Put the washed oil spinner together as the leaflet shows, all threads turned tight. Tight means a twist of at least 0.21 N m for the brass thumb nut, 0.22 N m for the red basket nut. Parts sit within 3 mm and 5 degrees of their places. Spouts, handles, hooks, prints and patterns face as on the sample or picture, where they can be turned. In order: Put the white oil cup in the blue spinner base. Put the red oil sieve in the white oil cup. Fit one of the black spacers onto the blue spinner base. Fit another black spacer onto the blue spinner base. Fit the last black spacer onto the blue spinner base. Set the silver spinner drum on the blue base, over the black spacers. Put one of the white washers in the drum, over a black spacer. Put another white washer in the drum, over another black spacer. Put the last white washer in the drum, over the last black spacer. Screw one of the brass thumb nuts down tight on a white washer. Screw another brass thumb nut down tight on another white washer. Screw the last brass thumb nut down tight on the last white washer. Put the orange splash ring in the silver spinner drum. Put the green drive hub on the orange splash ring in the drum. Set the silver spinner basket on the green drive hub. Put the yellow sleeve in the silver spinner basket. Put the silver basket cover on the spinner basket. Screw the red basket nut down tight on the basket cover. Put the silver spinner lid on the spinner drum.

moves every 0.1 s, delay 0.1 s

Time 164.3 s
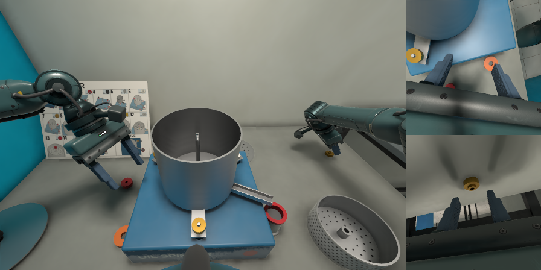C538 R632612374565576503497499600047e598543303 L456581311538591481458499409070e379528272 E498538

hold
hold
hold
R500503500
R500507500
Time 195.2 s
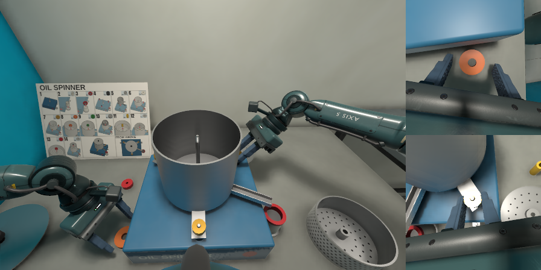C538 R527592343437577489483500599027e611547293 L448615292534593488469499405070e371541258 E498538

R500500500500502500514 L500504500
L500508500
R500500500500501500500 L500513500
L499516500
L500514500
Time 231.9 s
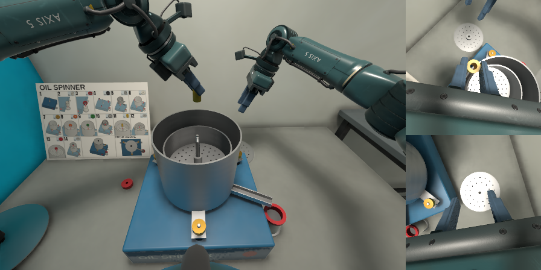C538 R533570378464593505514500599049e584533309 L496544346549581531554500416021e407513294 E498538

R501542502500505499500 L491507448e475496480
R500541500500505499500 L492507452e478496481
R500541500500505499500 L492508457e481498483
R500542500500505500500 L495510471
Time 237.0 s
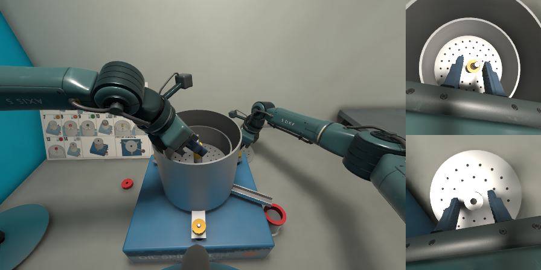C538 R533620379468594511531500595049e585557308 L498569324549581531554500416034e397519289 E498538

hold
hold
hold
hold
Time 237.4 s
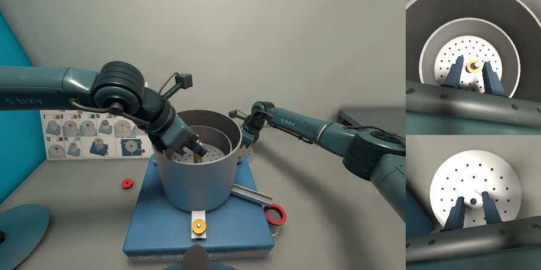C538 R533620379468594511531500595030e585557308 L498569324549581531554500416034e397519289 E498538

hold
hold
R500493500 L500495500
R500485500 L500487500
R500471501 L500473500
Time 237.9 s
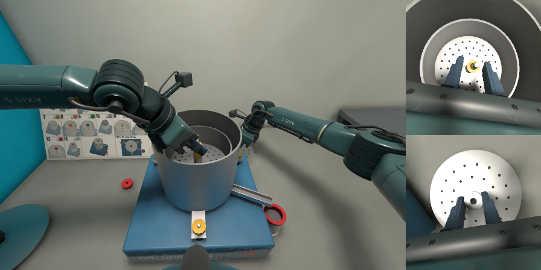C538 R533619379468594511531500595029e585557307 L498568324549581531554500416034e397519289 E498538

R500460500 L500461500500500501500
R500450500 L498452500
R501447500 L493451500499500501520
R500445500 L476466504498500502500e489491486
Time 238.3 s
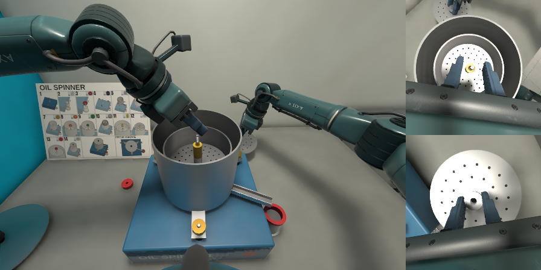C538 R534601379468594511531500595029e587550308 L497551324549582531554500416034e398513287 E498538

R499446500 L459485508e477503481
R499446500 L449498510499500502500
R499445500 L446504510499500502500
R500446499 L447507510499500502500
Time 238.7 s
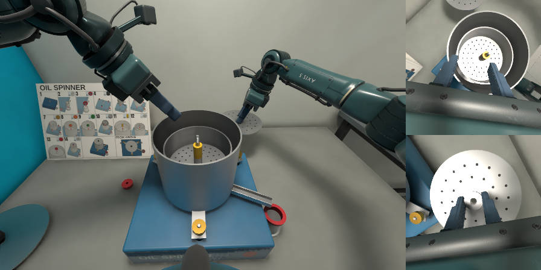C538 R533576379467594511531500595029e587537308 L477545327546584529553500415054e387516278 E498538

R500446499 L447507509499500502500
R499446498 L447507509499500502500
R496447495 L447507510499500502500
R489454484 L448510510499500502500e485511478
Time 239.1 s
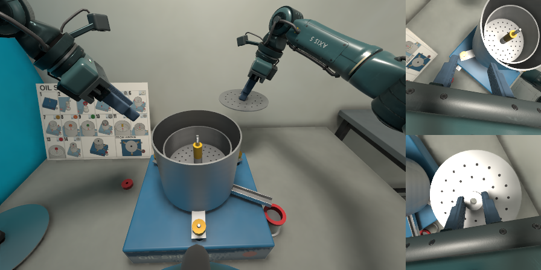C538 R533553378467594511531500595029e582525308 L455548331544585527553500415054e377524267 E498538

R481464473 L453515509499500502500
R476479463 L461524507499499502500
R472492458 L471533505499499502500
R470501456 L483538503499500502500
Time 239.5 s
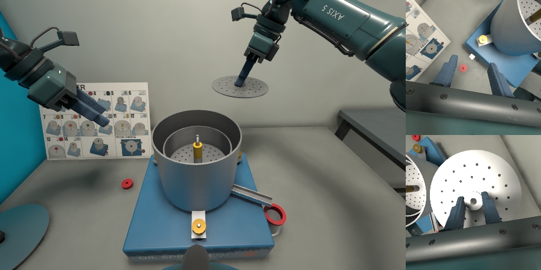C538 R525543366468594511531499595029e585521307 L439556334543586526553500415054e374527261 E498538

R469503455e510497495 L492540502499500502500
R469504455 L497541501499500502500
R469504455 L499541500
R469504455 L500541500499500501500
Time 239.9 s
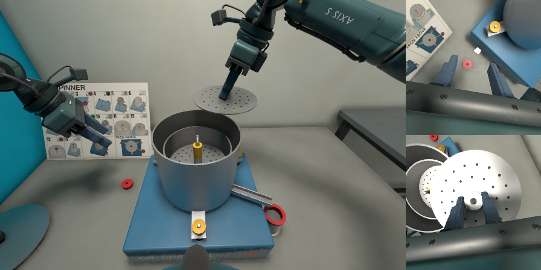C538 R512545347468594511531499595029e589520305 L436573334541588525553500415054e372533259 E498538

R470503456 L500540500
R471503459 L500541500499500502500
R475504464 L500541499e502506504
R484507476 L500540500
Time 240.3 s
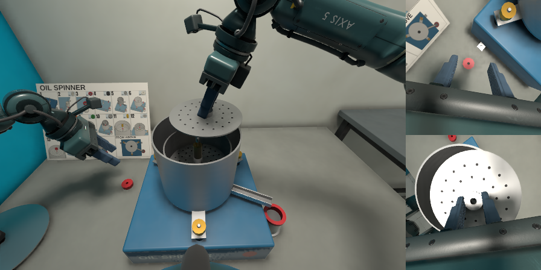C538 R500546329468594511531500595029e587519305 L436590334539589523553499415054e372538259 E498538

R492509488 L500539500500500501500
R497506496 L500540500499500502500
L500538500
R500500500 L499529500
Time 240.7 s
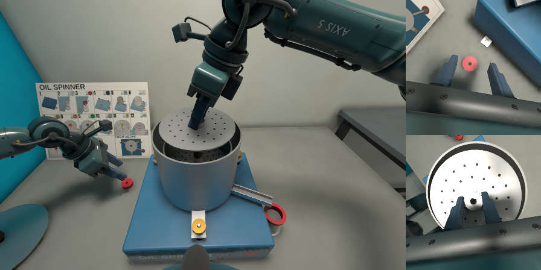C538 R497549324468594511531500595029e585519306 L436606334538590522553499415054e372540261 E498538

L499519500
L500509500
hold
hold
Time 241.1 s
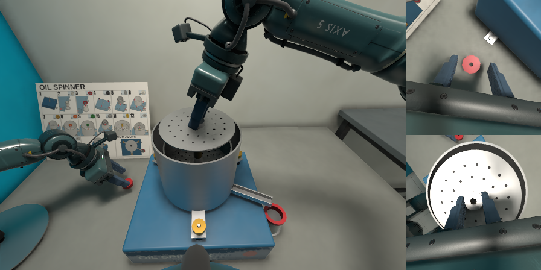C538 R497549324468594511531500595029e585519306 L436614334538590523553499415054e373543263 E498538

hold
R500504500 L500500500
R500509500
R500512500
R500510500
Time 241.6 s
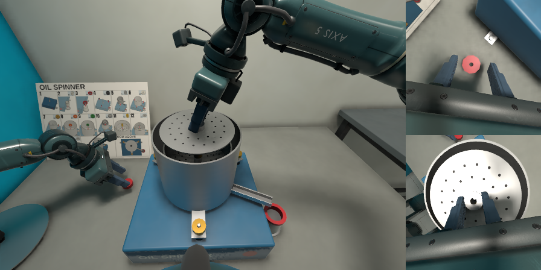C538 R497551324468594511531500595029e585520306 L436614334537590523553499415054e373543263 E498538

R500506500
hold
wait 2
R500500499
R500502499
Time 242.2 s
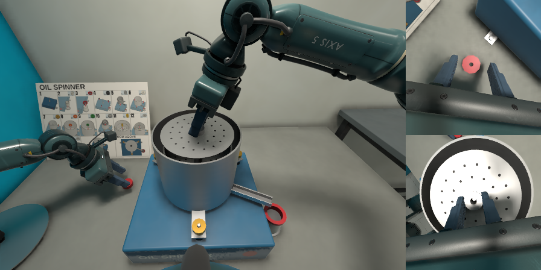C538 R497554324468594511531500595029e586521306 L436614334537590523553499415054e373543263 E498538

R500505500
R500509500
R500516500
R500520500e504505500
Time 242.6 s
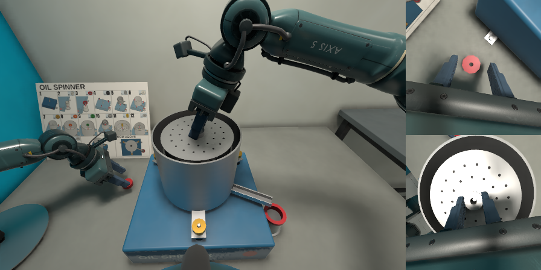C538 R497556324468594511531500595029e586522306 L436614334537590523553499415054e373543263 E498538

R500517500e504505500
R500509501501500500500
R500504500
hold
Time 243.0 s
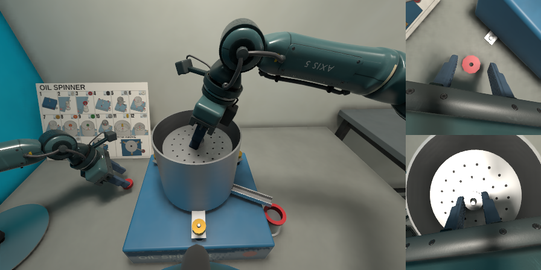C538 R497563324468594511531499595029e587525306 L436614334537590523553499415054e373543263 E498538

hold
R500500500
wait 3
R500500500500500500515 L500504500
L499510500
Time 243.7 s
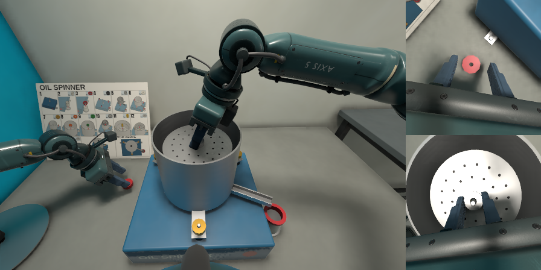C538 R497563324468594511531499595029e587525306 L436614334537590523553499415054e373543263 E498538

L499516500499499501500
L499518501
L500516500500500500500
L500512500
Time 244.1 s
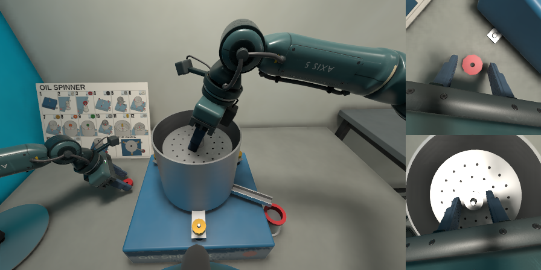C538 R497563324468594511531499595044e587525306 L435619334537590522554499416054e374545264 E498538

L500506500
hold
L500500500
L500500500500500500471
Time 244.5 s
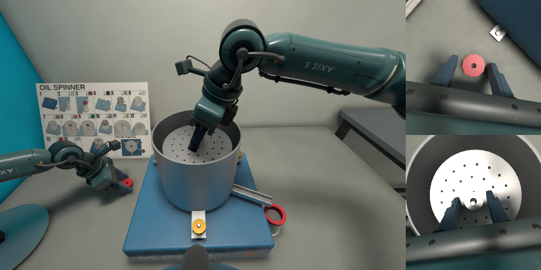C538 R497563324468594511531499595044e587525306 L435623334537590522553499415054e374546265 E498538

hold
hold
hold
hold
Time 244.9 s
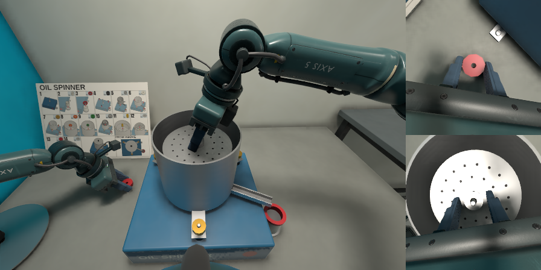C538 R497563324468594511531499595044e587525306 L435623334537590522553499415037e374546265 E498538

hold
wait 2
R500495500 L500493500
R500487500 L500485500
R500473500 L500471500
